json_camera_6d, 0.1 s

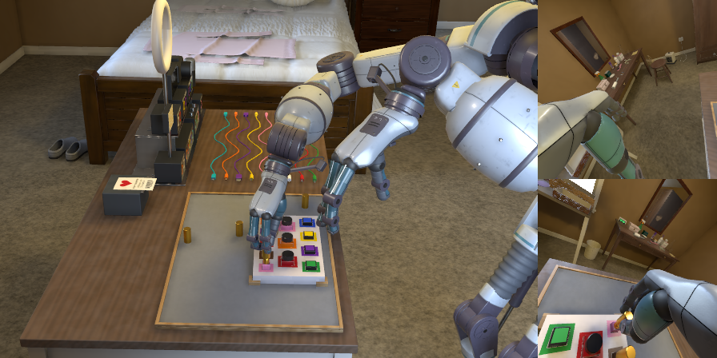R -5 155 1566, -4 91 41, -50 34 -80, 9, tips 22 43 153, 33 74 154, 8 71 154. L 146 43 1077, -1 89 46, 74 -30 60, 119, tips 22 14 152, 30 -130 154, 6 -130 154. Camera 962, 2 -89 -46
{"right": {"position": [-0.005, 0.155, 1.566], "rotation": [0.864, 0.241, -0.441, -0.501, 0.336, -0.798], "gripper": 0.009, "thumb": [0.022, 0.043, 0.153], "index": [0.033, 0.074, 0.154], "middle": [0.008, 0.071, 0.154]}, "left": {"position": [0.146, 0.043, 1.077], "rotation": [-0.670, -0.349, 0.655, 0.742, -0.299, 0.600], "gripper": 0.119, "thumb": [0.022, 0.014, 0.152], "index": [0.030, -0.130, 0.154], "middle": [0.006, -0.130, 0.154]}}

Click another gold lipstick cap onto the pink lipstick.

{"right": {"position": [-0.005, 0.161, 1.569], "rotation": [0.864, 0.242, -0.441, -0.501, 0.334, -0.798], "gripper": 0.000, "thumb": [0.024, 0.064, 0.146], "index": [0.031, 0.063, 0.150], "middle": [0.008, 0.061, 0.149]}, "left": {"position": [0.146, 0.043, 1.077], "rotation": [-0.670, -0.349, 0.655, 0.742, -0.299, 0.600], "gripper": 0.119, "thumb": [0.022, 0.014, 0.152], "index": [0.030, -0.130, 0.154], "middle": [0.006, -0.130, 0.154]}}
